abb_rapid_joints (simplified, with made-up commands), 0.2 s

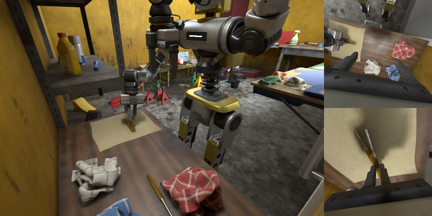R joints 18 34 -38 117 41 -90 -32, 377 -133 870, 18 22 -96, -97 18 -14, 13. L joints 156 16 -138 119 -33 57 -124, 330 89 1145, 0 0 -100, 0 100 0, 110. Torso joints 484. Base. Camera 590 516 1269, -46 -76 -46, -85 52 -2
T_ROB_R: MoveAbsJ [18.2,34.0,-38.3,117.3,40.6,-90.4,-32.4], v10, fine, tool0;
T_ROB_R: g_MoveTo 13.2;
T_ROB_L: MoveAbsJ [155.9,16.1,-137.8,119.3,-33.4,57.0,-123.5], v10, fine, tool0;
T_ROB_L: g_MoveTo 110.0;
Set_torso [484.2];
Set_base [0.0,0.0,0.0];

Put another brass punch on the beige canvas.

T_ROB_R: MoveAbsJ [18.4,35.8,-39.4,115.8,43.6,-88.7,-39.3], v80, fine, tool0;
T_ROB_R: g_MoveTo 0.2;
Set_base [0.1,0.0,0.0];
